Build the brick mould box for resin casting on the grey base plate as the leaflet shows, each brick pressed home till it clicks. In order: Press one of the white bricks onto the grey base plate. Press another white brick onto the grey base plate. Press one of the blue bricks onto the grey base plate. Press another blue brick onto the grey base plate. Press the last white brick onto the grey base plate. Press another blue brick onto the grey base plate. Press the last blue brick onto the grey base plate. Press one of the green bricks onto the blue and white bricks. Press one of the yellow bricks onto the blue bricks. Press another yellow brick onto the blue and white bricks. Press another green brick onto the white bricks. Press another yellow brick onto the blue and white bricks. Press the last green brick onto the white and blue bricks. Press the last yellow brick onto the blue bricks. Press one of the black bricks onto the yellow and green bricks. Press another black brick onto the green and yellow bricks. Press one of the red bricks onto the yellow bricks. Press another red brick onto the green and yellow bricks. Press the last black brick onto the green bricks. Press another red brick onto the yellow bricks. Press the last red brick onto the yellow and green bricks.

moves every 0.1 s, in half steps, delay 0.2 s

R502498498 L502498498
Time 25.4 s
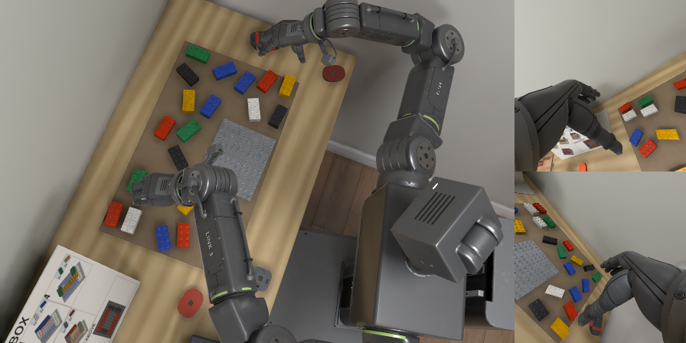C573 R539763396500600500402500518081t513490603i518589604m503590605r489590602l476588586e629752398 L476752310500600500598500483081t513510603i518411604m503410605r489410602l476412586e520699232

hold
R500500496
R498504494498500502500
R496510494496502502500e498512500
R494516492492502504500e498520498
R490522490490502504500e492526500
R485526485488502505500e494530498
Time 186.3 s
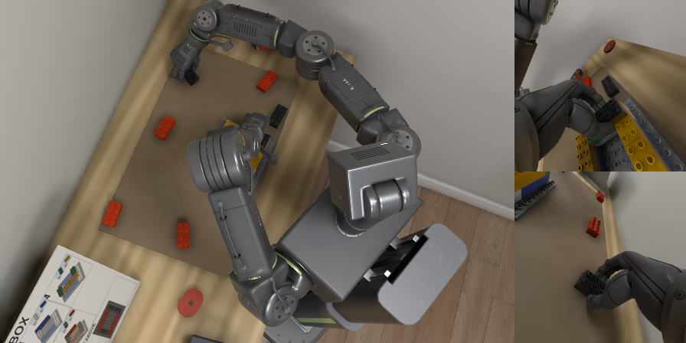C573 R481829416500600500428500431029t513517605i520558606m505558606r492534555l482533550e560771401 L530817366500600500461500408027t512482604i520443605m505443605r491464547l482465543e503709313

Rt502516496i499492498m500493497
Rr500500497
Rt501515497i499492498m499493498l501500498
Rr500500498
Rr500500498l500500498 Lt503483496i499508498
L500506498t504470489i498514495m500514494
Rm500493498r500500498l500500498 L500512498t506458479i497522492m500521490
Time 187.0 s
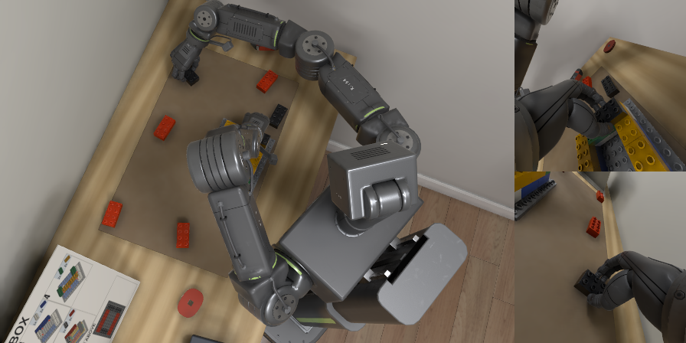C573 R481829416500600500428500431027t513518604i520558605m505558605r492533552l483533547e560771401 L530817366500600500461500408027t512482604i520443605m505443605r491464547l482465543e503709313

L500518496t506456477i497522491m499522489
Rr500500498l500501498 L502524496
L502526496i496522491
L502526496i496522492
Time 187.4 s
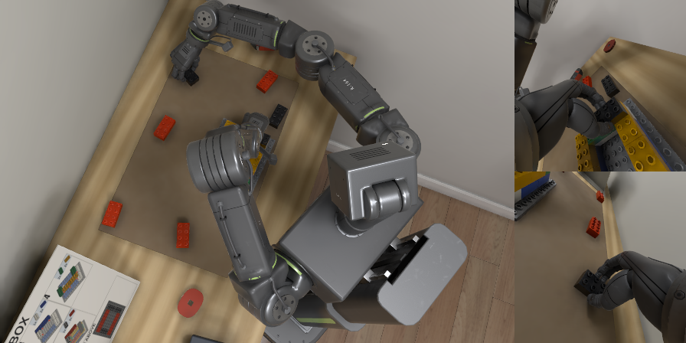C573 R481829416500600500428500431027t513518604i519558605m505558605r492533550l482533545e560771401 L530818366500600501461500408025t514481604i521444605m510444604r491464547l482465543e503710313

Rr499501499l500501499 L502524494m494520491
hold
hold
hold
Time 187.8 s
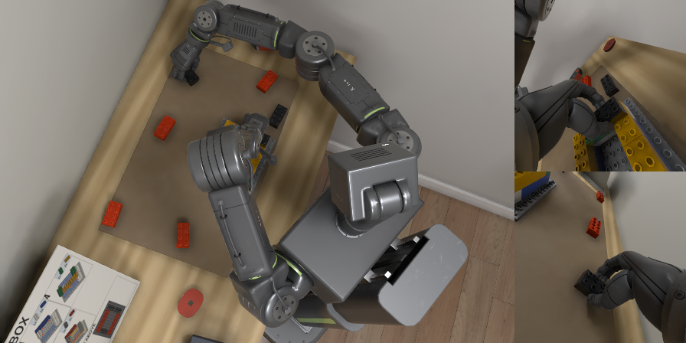C573 R481829415500600500428500431027t513518604i519558605m505558605r492534548l482534543e560771401 L530819366500600501461501408025t513482604i521444605m508444603r491464547l482465543e503711314

Rr500501499
hold
L500514496t504469488i497514495m502514495
L500504498t501492498i499504499m501504499
L502498498t500501500i500499500m499500500
L502496498t500501500i501499500m499499500
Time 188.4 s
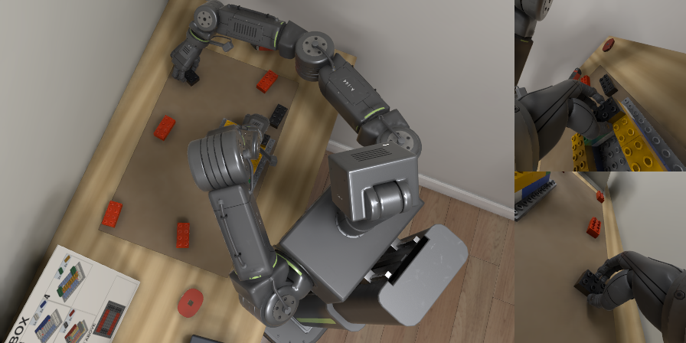C573 R481829416500600500428500431027t513518604i519558605m505558605r491535547l482535543e560771400 L530820366500600501461501408025t512482604i521444605m503444604r491464547l482465543e503711314

L502494496t500501500i501498500m499498500
L500488496t500501500i500497500m500498500
L500476496t500505499i500493500m500492500r500500501l500500501
L500456498t501510500i499488501m501487501r500501504l500500503
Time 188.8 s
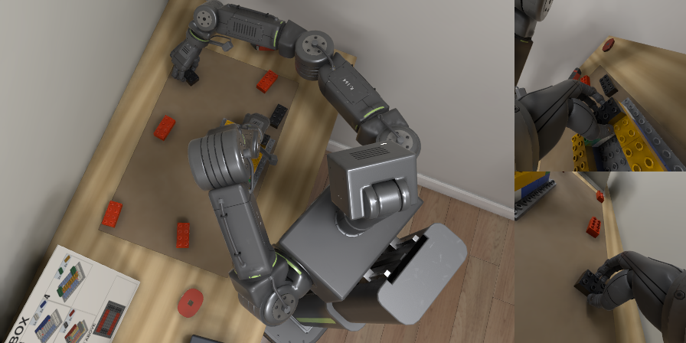C573 R481829416500600500428500431027t513518604i519558605m505558605r491535547l482535543e560771401 L530820366500600500461500408030t512485604i521442605m502442604r491464547l482465543e503711314

R502498496 L498442496498498498500t501508500m502489501r500501503l500501503
L492444494494494492500t501504501m502494501r500501505l501503503
R502496496 L482456491491488486500m502498500r500501504l501502503
R500488496 L471466485487484481500t500499500r500501504l501501503
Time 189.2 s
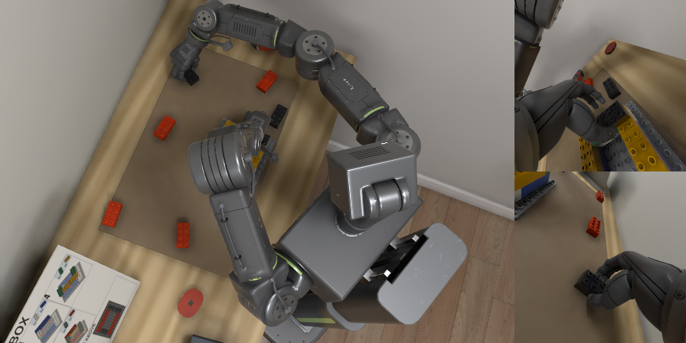C573 R481829416500600500428500431027t513518604i519558605m505558605r491535547l482535543e560771401 L530814366500600500461500408049t512493604i521431606m503431605r491465550l481465545e503706310

R500474496 L459472478485482479500r500500502
R500448496 L445472471485478479500r500500502
R504422492500498500500 L434472463485476479500r500500501l500500501
R513400481500490500500e523448519 L424480456483474481500e415518430
